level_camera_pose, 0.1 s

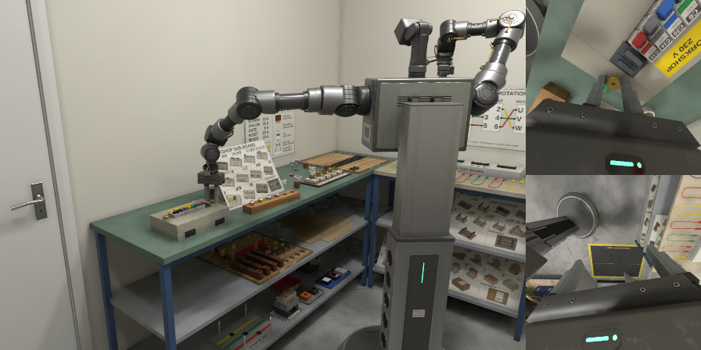R 844 103 1926, 0 100 0, 44 0 90, 110. L -229 547 1675, 0 100 0, -96 0 28, 31. Base. Camera 635, 0 25 97, 100 1 0
R711526732500600500544500590110 L443637669500600500404500528031 B500500500

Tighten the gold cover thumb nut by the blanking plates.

L443637669500600500403500477031
